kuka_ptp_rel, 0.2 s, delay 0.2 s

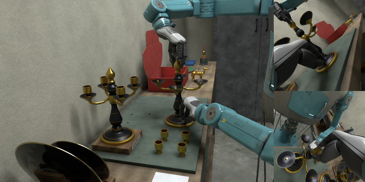R joints 100 17 -92 76 132 -83 -84, 436 -13 240, -1 5 -100, -76 65 4, 11, tips 16 29 124, 16 65 125, 6 45 63. L joints 16 39 -54 113 0 -11 31, 404 20 48, 41 -49 -77, -49 59 -64, 0, tips 15 -41 124, 21 -51 125, 4 -49 125. Torso joints 318. Camera 288 810 408, 34 -89 -30, -94 -33 -8

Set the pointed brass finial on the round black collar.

R: PTP_REL {A1 -0.02, A2 0.00, A3 0.10, A4 0.08, A5 -0.05, A6 -0.02, A7 0.13}
R: GRIP(0.0)
